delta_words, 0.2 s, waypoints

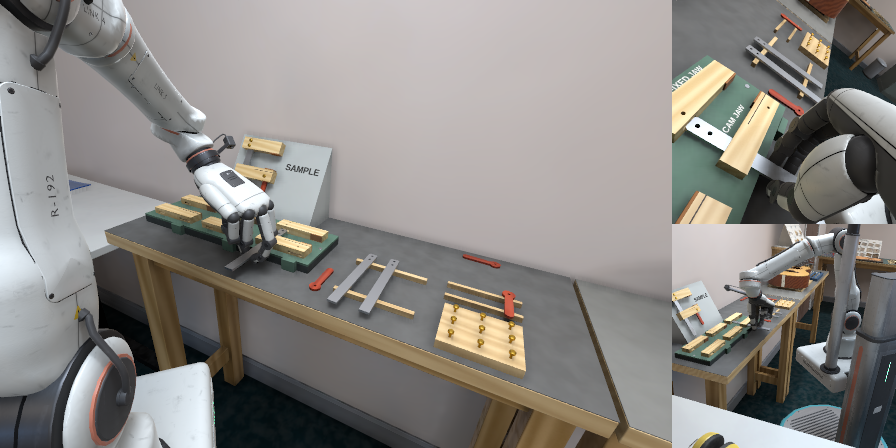R -162 359 615, 3 100 2, 89 -2 -45, 13, tips 20 50 176, 33 85 178, 9 85 177, -15 61 80, -31 59 72. Base. Camera 392, 3 42 91, 100 -6 0

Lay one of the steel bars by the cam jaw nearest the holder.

R right 1 up 1 away 2 tipaway 0 close 13t505535485i497481493m499482492r500500499l501500500 B500500500
